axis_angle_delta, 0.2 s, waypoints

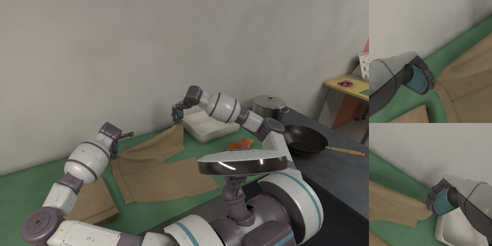R 888 -210 198, 1 -1 -100, 100 1 1, 0, tips 24 55 151, 34 71 155, 6 63 153. L 863 209 118, 0 0 -100, -100 0 0, 0, tips 22 -50 152, 29 -72 154, 6 -69 154. Base. Camera -189 421 962, 72 -45 -53, -52 -86 3

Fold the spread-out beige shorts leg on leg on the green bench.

right position: -2.7 0.0 1.5; rotation: 0.01 1.00 0.07 0.5; thumb: 0.1 2.5 -1.2; index: -0.5 -2.1 -0.9; middle: 0.1 -0.6 -0.4
left position: -1.3 0.1 0.9; rotation: 0.05 1.00 0.05 0.2; gripper: 0.0; thumb: 0.3 -2.7 -1.2; index: 0.1 2.1 -0.8; middle: 0.0 0.8 -0.4
